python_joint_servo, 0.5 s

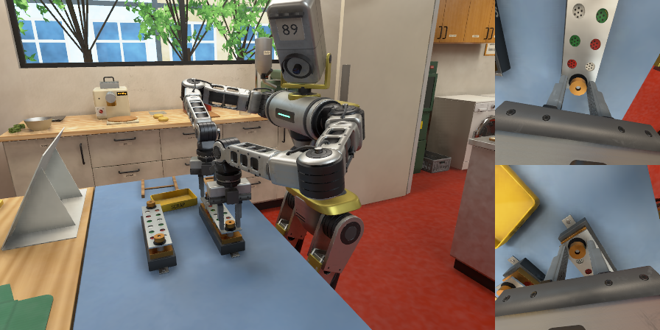R joints 103 28 -113 118 -87 70 -159, 348 -77 84, 0 0 -100, -92 39 0, 34. L joints 81 46 -90 122 -99 88 159, 359 147 80, 0 0 -100, -99 12 0, 34. Torso joints 434. Base. Camera 629 908 513, -37 -87 -31, -92 40 -1
right.servo_j([1.801, 0.486, -1.980, 2.063, -1.527, 1.216, -2.783])
right.gripper.move(0.034)
left.servo_j([1.406, 0.795, -1.563, 2.122, -1.732, 1.539, 2.779])
left.gripper.move(0.034)
torso.move(0.434)
base.move(0.000, 0.000, 0.000)

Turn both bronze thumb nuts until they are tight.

right.servo_j([1.833, 0.476, -2.009, 2.061, -1.503, 1.189, -2.127])
right.gripper.move(0.000)
left.servo_j([1.427, 0.794, -1.579, 2.121, -1.717, 1.531, 2.120])
left.gripper.move(0.000)
torso.move(0.433)
